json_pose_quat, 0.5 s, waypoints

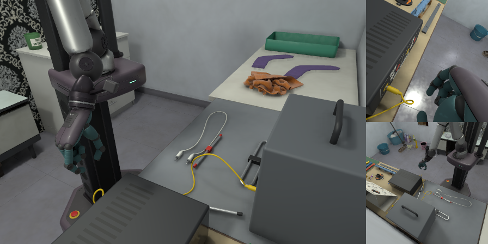R 397 -231 113, 20 14 -97, 18 -98 -10, 17, tips 18 25 112, 16 71 116, 6 44 74, -10 40 66, -21 39 60. Base. Camera 899 -424 522, -59 62 -52, 73 69 -2
{"arm": {"position": [0.397, -0.231, 0.113], "rotation": [0.061, -0.989, -0.087, -0.107], "gripper": 0.017, "thumb": [0.018, 0.025, 0.112], "index": [0.016, 0.071, 0.116], "middle": [0.006, 0.044, 0.074], "ring": [-0.010, 0.040, 0.066], "little": [-0.021, 0.039, 0.060]}, "base": [0.000, 0.000, 0.000]}

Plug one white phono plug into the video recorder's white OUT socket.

{"arm": {"gripper": 0.070, "thumb": [0.015, -0.012, 0.123], "index": [0.015, 0.105, 0.124], "little": [-0.021, 0.039, 0.059]}, "base": [0.000, 0.000, 0.001]}
